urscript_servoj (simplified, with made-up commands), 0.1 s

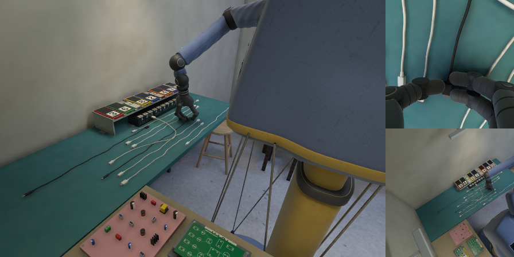R joints 84 48 -120 111 -69 -16 145, 576 -351 16, -9 -15 -98, 99 12 -11, 7, tips 0 -19 159, 15 8 159, -15 11 161. Torso joints 847. Base. Camera -7 686 629, 40 -77 -49, -87 -49 5
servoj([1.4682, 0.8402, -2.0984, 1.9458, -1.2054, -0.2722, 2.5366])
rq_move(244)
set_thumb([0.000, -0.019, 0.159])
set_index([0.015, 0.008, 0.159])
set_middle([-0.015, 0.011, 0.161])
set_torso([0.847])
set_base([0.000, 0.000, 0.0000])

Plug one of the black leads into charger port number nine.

servoj([1.5012, 0.8587, -2.1010, 1.9627, -1.2197, -0.2795, 2.4221])
rq_move(255)
set_thumb([0.000, -0.006, 0.152])
set_index([0.015, 0.001, 0.155])
set_middle([-0.015, -0.001, 0.154])
set_base([0.000, 0.000, 0.0003])
